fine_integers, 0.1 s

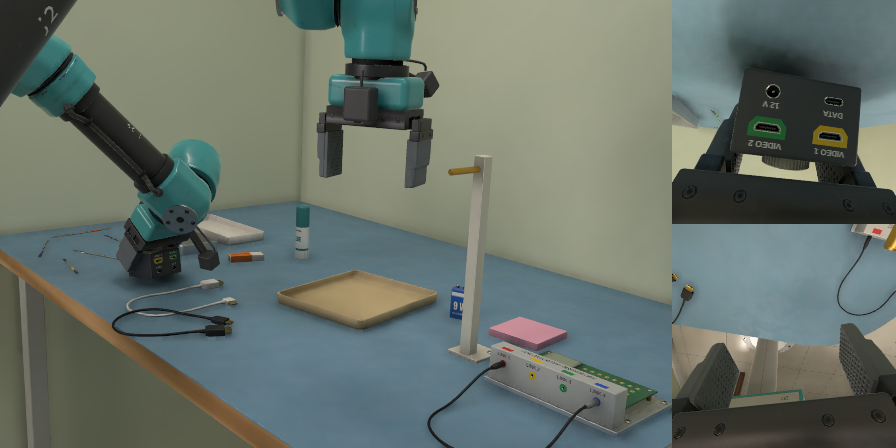R 633 -250 1043, 0 0 -100, 0 -100 0, 94. L 787 223 837, 12 61 -79, -98 18 -1, 60. Camera -148 -612 1173, 87 45 -22, 47 -88 4
63253,-24959,104318,-31412,-2,-3,9400,78669,22322,83682,-16476,19728,5630,5978

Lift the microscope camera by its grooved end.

63255,-24961,104316,-31415,-2,-2,9400,78456,22425,82905,-16527,19727,5658,4983
